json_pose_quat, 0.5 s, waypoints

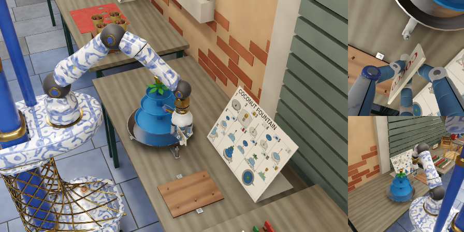R 493 -290 886, 1 -2 -100, 100 0 1, 0, tips 0 -9 146, 5 5 146, -5 5 146. Base. Camera -23 -1359 2046, 31 69 -66, 91 -41 0
{"arm": {"position": [0.493, -0.290, 0.886], "rotation": [0.008, 0.707, 0.707, -0.003], "gripper": 0.000, "thumb": [0.000, -0.009, 0.146], "index": [0.005, 0.005, 0.146], "middle": [-0.005, 0.005, 0.146]}, "base": [0.000, 0.000, 0.000]}

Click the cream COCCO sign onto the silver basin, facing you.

{"arm": {"position": [0.484, -0.262, 0.882], "rotation": [0.005, 0.713, 0.701, -0.005], "gripper": 0.019, "thumb": [0.000, 0.012, 0.133], "index": [-0.016, -0.012, 0.127], "middle": [0.016, -0.013, 0.128]}}
